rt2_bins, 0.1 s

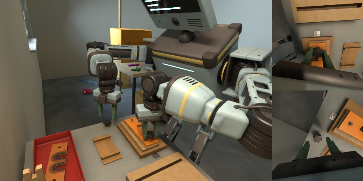R 468 -138 61, 1 0 -100, -47 88 -1, 56. L 419 84 65, 1 -1 -100, 88 -47 1, 31. Base. Camera 800 417 453, -62 -68 -38, -75 66 4

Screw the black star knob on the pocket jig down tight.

0 128 128 128 128 128 128 125 128 128 128 128 128 107 209 128 128 128
